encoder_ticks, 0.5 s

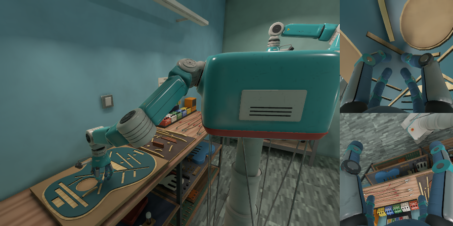R joints 109 65 -72 109 -59 99 161, 371 -196 535, 0 0 -100, 0 100 0, 126, tips 0 -73 123, 72 0 123, 0 72 123, -72 0 123. L joints -56 30 43 91 -119 73 41, -99 654 68, 0 -1 -100, -10 99 -1, 27, tips 0 20 124, 20 0 123, 0 -20 124, -20 0 123. Torso joints 655. Base. Camera -662 253 556, 95 14 -28, 14 -99 -2
3287,2790,1227,3291,1374,3169,3875,126,0,-73,123,72,0,123,0,72,123,-72,0,123,1412,2391,2535,3081,697,2882,2515,27,0,20,124,20,0,123,0,-20,124,-20,0,123,655,0,0,2048

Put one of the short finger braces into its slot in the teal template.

3286,2790,1226,3292,1374,3169,3875,126,0,-73,123,72,0,123,0,72,123,-72,0,123,1468,2414,2427,3259,605,2933,2584,27,0,21,124,20,0,123,0,-21,124,-20,0,123,656,0,0,2048
